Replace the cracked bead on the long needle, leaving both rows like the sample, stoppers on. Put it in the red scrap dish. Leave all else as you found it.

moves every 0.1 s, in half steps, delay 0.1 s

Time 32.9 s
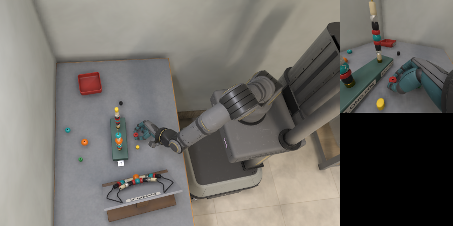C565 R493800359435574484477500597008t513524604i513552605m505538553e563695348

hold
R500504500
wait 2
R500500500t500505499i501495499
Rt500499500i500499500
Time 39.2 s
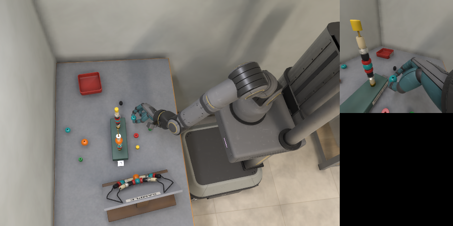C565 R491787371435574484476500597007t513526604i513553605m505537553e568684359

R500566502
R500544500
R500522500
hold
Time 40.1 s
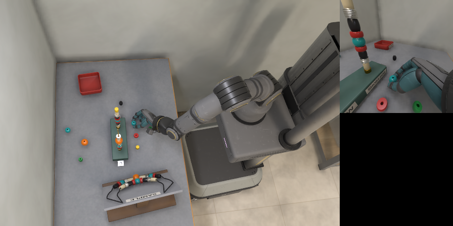C565 R491799371435574484477500597007t513526605i513553605m505537553e559694354

Rt500499500i500501500
Rt500498500i500502500
Rt500498500i500502500
R500490502t500494500i500506500m500500501
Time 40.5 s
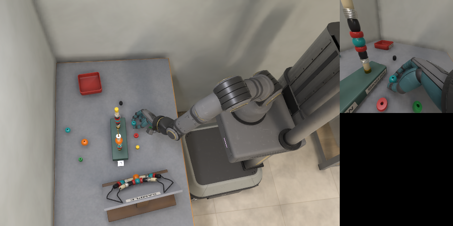C565 R491799371435574484477500597010t513524605i513555605m505537553e559694354

R500476500t500494500m500499505
R499448496m500500505
R498426488m500500505
R498408467m500500505
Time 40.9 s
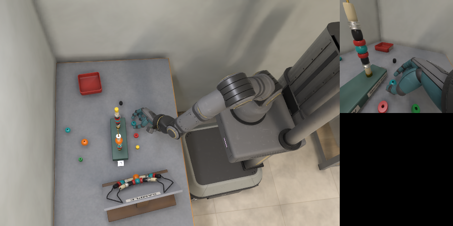C565 R491792371435574484477500597018t513518605i513561605m505537557e563688356

R498402449
R497402431m500499503
R496404425m500500502
R496408423
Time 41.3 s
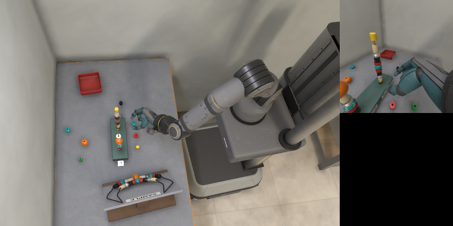C565 R490775360435574484477500597019t513518605i513561605m505536562e573680361

R494410423
R485426429
R471446440
R455476458
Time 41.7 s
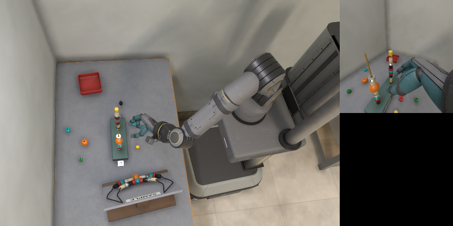C565 R489762349435574484477500597019t513518605i513561605m505537562e577677363

R447496471
R451508486
R463510491
R478506497
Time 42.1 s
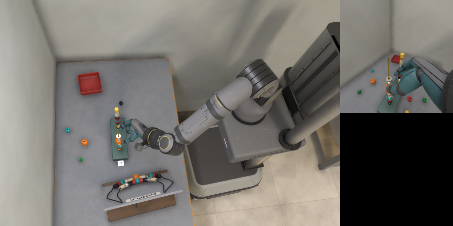C565 R480761343435575485477500597019t513518605i513561605m505537562e572681359

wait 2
R500500502
hold
Rt500503500i500497500
Rt500505500i500495500
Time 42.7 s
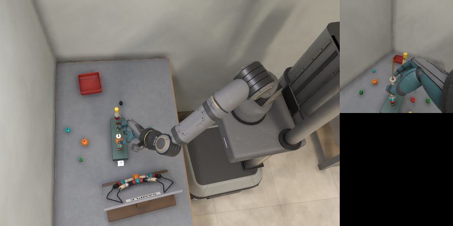C565 R479762343435574484476500597019t513518605i513561605m505537562e571682358

Rt500505500i500495500
Rt500505500i500494500
Rt500505500i500494500
Ri500494500
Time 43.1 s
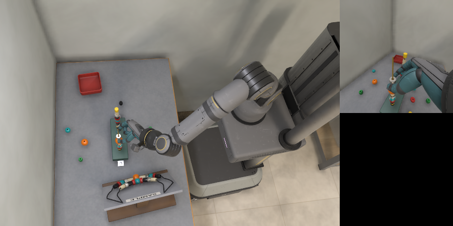C565 R479762343435574484476500597010t513523605i513555606m505537562e571682358

Rt500505500i501494500
Rt500501500i501497500
Rt500504498i501495498
Rt500508497i501491497m500500497
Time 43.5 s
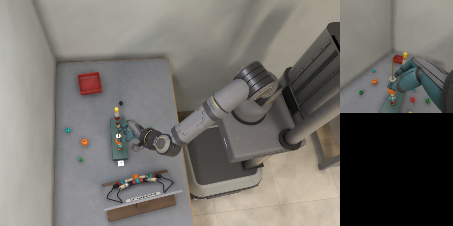C565 R479762343435574484476500597006t513525605i513552606m505537562e571682358

R500498502t501512496i501489496
R500486502i501491497
R500470502i502490497m500500497
R500444502
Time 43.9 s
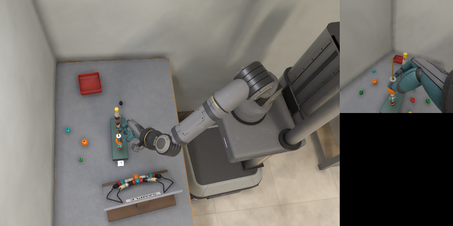C565 R479761343435574484476500597005t513526604i513550605m505537560e572681359

R500424502m500500497
R500408502
R500404500
R500408502m500500498
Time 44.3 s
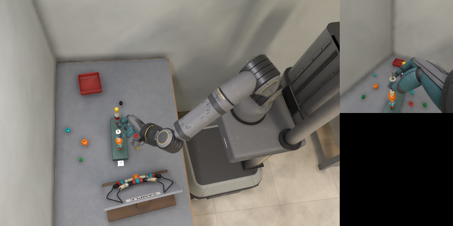C565 R479748343435574484476500597005t513526604i514550605m506537557e576677364

R499418508
R504446529
R509476552m500500498
R516514577
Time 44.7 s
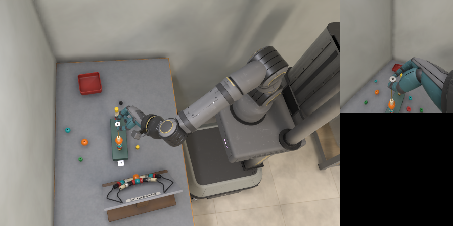C565 R480735345435574484477500597005t513526604i514550605m506537555e580674368

R519544591
R519576589
R515600572
R512614562
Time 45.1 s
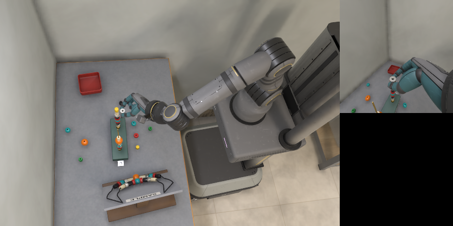C565 R483743360435574484476500597005t513526604i514550605m506537553e583672372

R511620556
R513618558
R513618558e452530468
R514614562t502511497m500501499
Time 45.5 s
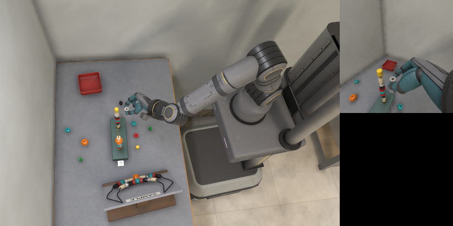C565 R485764370435574484476500597005t513526604i514550605m506537553e575676369

R512614562
R513610558
R510608548
R506598531
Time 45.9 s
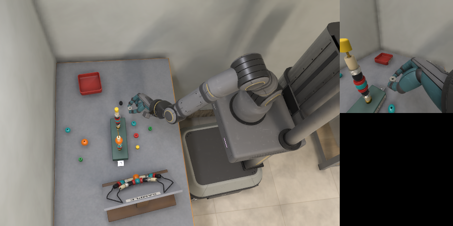C565 R487784381435575484476500597005t514526604i514550606m506538553e564685363

R502584514
R499562506
R500540502
R500522500
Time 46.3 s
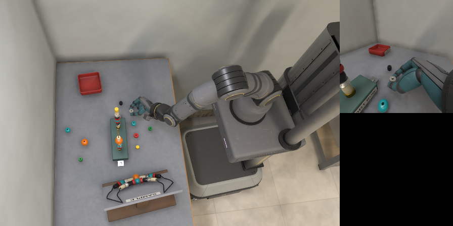C565 R488797383435574484477500597005t514526604i514550606m506538553e557692361

R500508500
hold
hold
Rt500505499i500495499
R500502500t499500500i499500500
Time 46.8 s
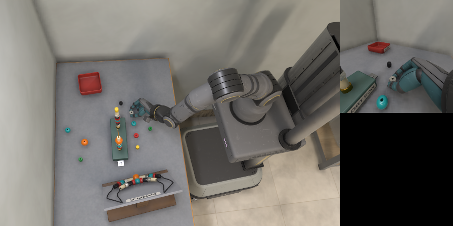C565 R488800383435574484476500597005t514526604i514550606m506538553e555694361

Rt500499500i500501500
Rt500499500i500502500
R500502502t500498500i500503500
R498500502t500497500i500504500
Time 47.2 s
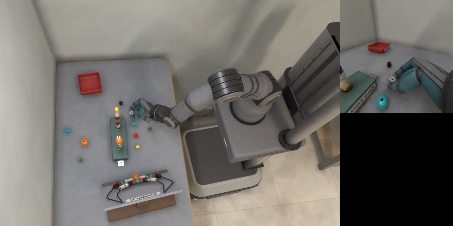C565 R488800383435574484476500597007t514525604i514551606m506538553e555694361

R498490502t499493500i499510500m500499504
R498472500t498492500i499510500m500498506
R501444490t498495500i499507500m500498506
R503420476t499500500i499501500m500500505
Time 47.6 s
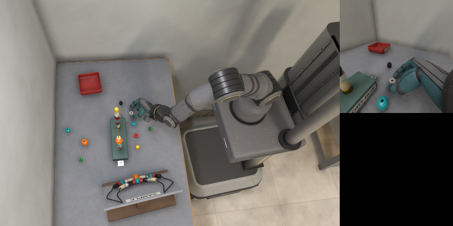C565 R488797383435574484476500597017t513518604i513560605m506536557e557691361

R503410448i500499500m500501504
R504412424i500498500
R504418404
R505422396m500500501
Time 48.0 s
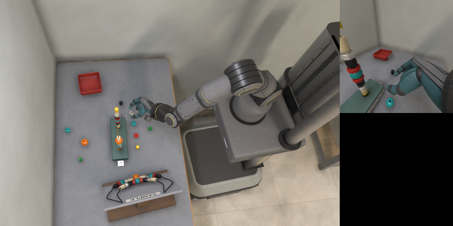C565 R488782374435574484476500597017t513519604i513560605m506537561e569682362

R506424392
R504428394
R494438402
R483452415
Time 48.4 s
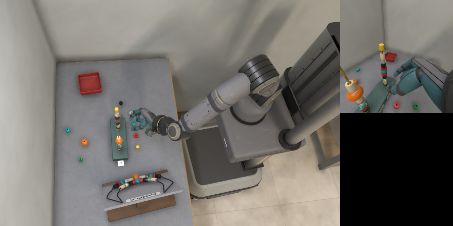C565 R489769355435574484477500597016t513519605i513559605m506537562e575678362

R464476439
R451496459
R448508479
R459510489
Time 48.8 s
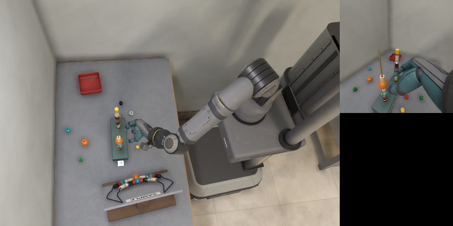C565 R484765345435575485477500597016t513519605i513559605m506537562e573681359

R474506495
hold
hold
R500500502
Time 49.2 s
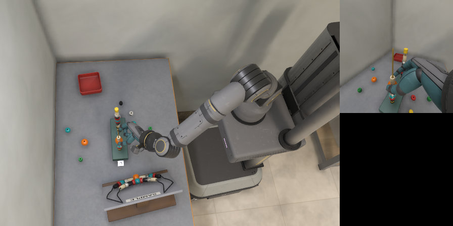C565 R479766343435575484477500597016t513519605i513559605m506537562e569684357

hold
Rt500503500i500497500
Rt500505500i500495500
Ri500495500
Rt500505500i500494500
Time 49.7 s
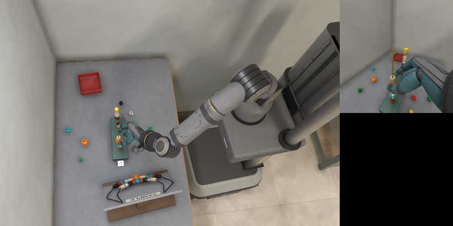C565 R479766343435574484477500597012t513522605i513556605m506537562e569684357

Rt500504500i500494500
Rt500504500i501494500
Rt500504500i501494500
Rt500505500i501494500
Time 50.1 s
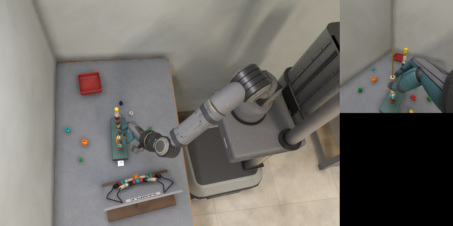C565 R479766343435574484477500597005t513526605i513550606m506537562e569684357

Rt500503499i500496499
Rt500507498i501493497m500500499
Rt501511496i502489495m500500497
hold
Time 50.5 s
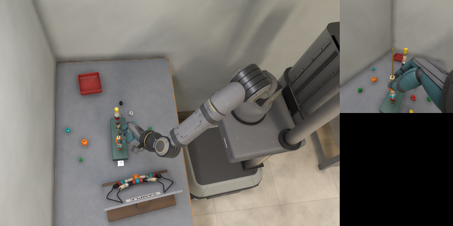C565 R479766343435574484476500597003t513527605i513548605m506537561e569684357

R500498502t501512496i502489496m500500497
R502486502m500500497
R502470502
R500444502
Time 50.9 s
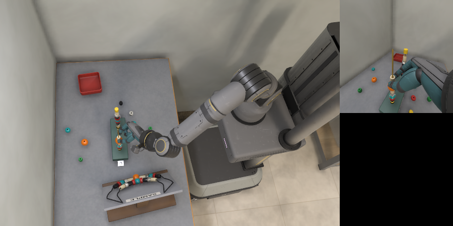C565 R479764343435574484476500597002t513528604i514548605m506537557e570683358

R500424502m500500497
R498408502
R500402502
R498400502m500500498
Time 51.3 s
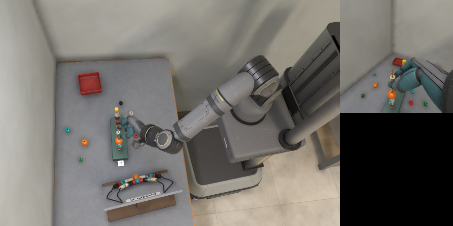C565 R479750343435574484476500597002t513528604i514548605m506537555e575678363

R500404502
R501420510
R503442525
R505474553
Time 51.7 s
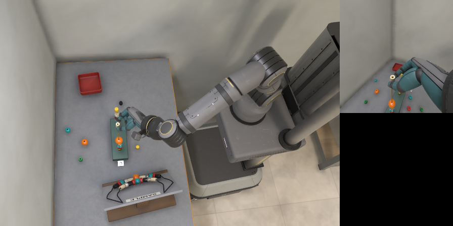C565 R479735344435574484476500597002t513528604i514548605m506537553e579675367

R506506577
R510540594
R512568596
R513592588
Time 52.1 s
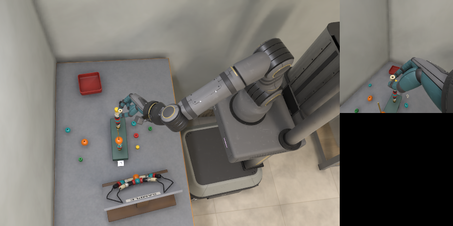C565 R481739359435574484476500597002t513528604i514548605m506537553e583673373

R512604580
R512610576
R510608576
R510608578
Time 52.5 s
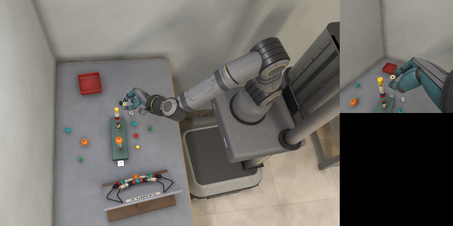C565 R483758373435574484476500597002t513528604i514548605m506537553e578674372

R508606580
R508604582
R505602583
R504602577
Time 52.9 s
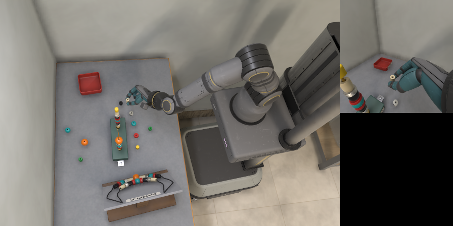C565 R485777387435574484477500597002t513528604i514548605m506537553e568680370

R502600565
R501592540
R501582520
R501562506
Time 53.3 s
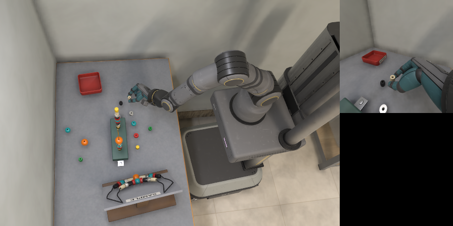C565 R485792395435575484476500597002t513528604i514548605m506537553e558687371

R500542502
R500522500
hold
hold
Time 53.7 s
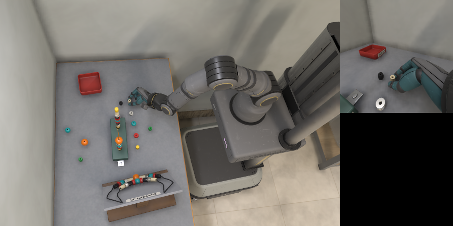C565 R485799395435574484476500597002t513528604i514548605m506537553e552694370

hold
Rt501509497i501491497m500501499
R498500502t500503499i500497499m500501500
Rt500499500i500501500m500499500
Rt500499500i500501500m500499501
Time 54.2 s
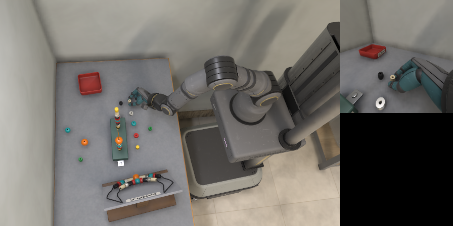C565 R485799396435574484476500597004t513527604i513549606m506538553e552694370

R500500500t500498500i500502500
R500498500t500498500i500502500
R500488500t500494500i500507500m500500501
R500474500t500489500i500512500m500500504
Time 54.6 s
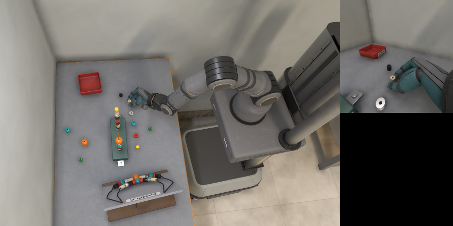C565 R485799395435574484477500597007t513524604i513552606m506537554e552693370

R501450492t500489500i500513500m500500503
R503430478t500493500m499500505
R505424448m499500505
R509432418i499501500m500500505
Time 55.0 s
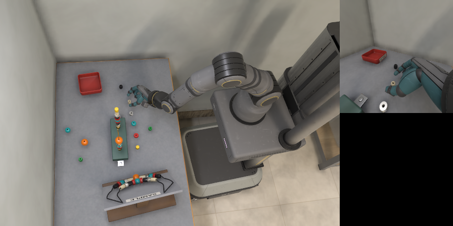C565 R485790393435574484477500597023t513515604i513564606m505536558e557688370

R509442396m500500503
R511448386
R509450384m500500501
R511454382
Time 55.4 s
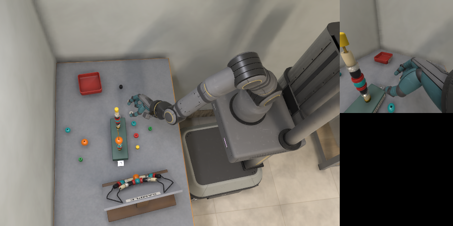C565 R487779373435574484476500597024t513514604i512564606m505536562e568681365

R511454382
R509454386
R497462397
R483474411
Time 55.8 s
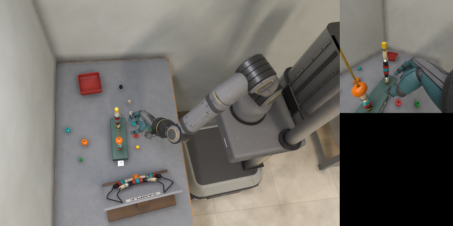C565 R489771353435574484476500597024t513514604i512564606m505536562e572680362

R466492437
R453504460
R452512480
R461512489
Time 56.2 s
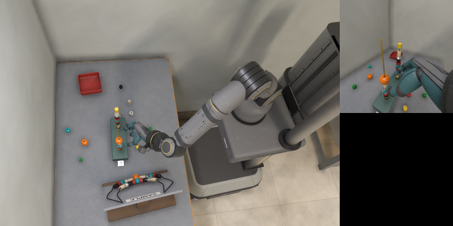C565 R482771344435575485477500597024t513514604i512564606m505536562e568684358

R476506495
hold
hold
hold
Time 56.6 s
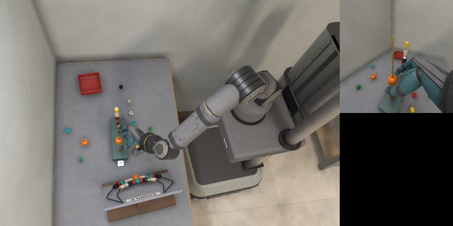C565 R479771343435574484477500597024t513514604i512564606m505536562e566686357

Rt500503500i500496500
R498500502t500505500i500494500
Ri500494500
Rt500505500i500493500
Rt500504500i500493500
